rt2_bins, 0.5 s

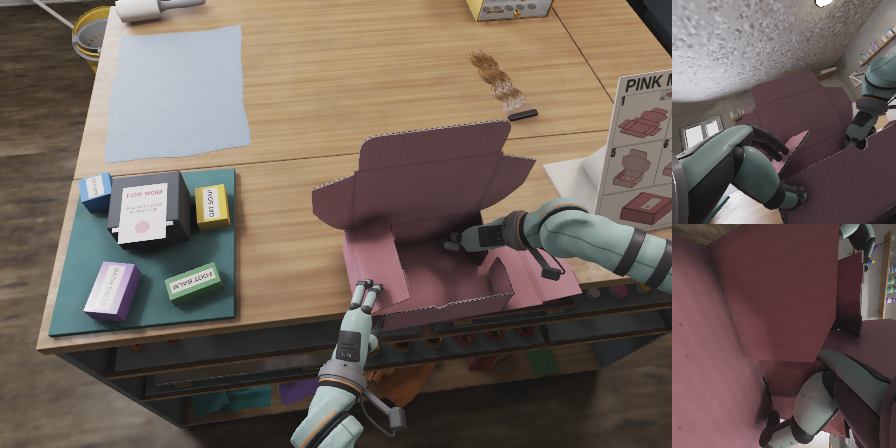R 628 -93 863, 55 0 -84, -2 100 -1, 30, tips 13 10 91, 13 69 91, 5 37 63. L 482 102 939, 60 -51 -61, -73 -3 -69, 46, tips 12 -13 105, 18 -71 106, 4 -72 105. Base. Camera 223 208 1606, 53 -8 -84, -13 -99 1

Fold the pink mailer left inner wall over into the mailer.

0 128 128 128 128 128 128 152 128 128 128 128 128 128 128 128 128 131 128 126 149 175 136 111 128 131 127 127 127 128 128 128 128 128 128 128
